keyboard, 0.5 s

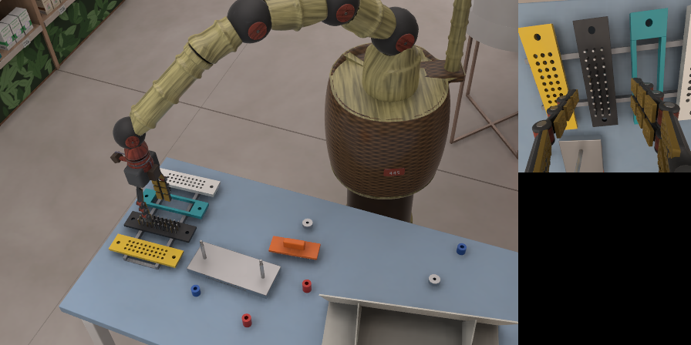R -403 1390 1212, 5 100 -2, 41 0 91, 74. Base. Camera 1489, -6 72 69, 100 8 0

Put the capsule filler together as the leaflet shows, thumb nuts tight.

> a10 f23 s11 i2 q4 j2
